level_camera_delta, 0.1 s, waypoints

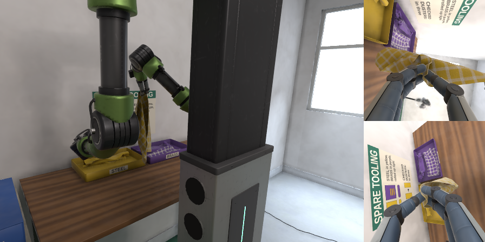R -183 82 1036, 3 80 60, 51 50 -70, 0, tips 0 -4 145, 12 3 146, -12 4 148. L -244 254 983, 50 19 85, 9 -98 16, 0, tips 0 7 148, 12 -5 148, -12 -7 149. Base. Camera 1344, 1 21 98, 100 -4 0

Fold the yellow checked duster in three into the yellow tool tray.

R500500500500499500500t500525485i500481490m500476486 L500500501500499500500t500485493i500509495m500510495 B500501500
